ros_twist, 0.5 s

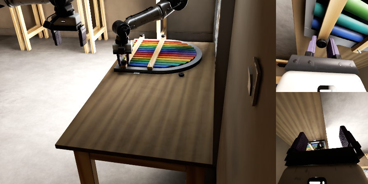R 443 74 298, 0 0 -100, 0 -100 0, 94. L 83 162 59, 0 0 -100, -14 99 0, 33. Base. Camera 1387 594 669, -83 -23 -50, -24 97 -6

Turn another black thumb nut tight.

right_twist: {linear: {x: 0.000, y: 0.000, z: 0.000}, angular: {x: 0.00, y: 0.00, z: 0.00}}
right_gripper: {position: 0.094}
left_twist: {linear: {x: 0.000, y: 0.000, z: 0.000}, angular: {x: -0.01, y: 0.00, z: 1.75}}
left_gripper: {position: 0.016}
cmd_vel: {linear: {x: 0.000, y: 0.000}, angular: {z: 0.000}}
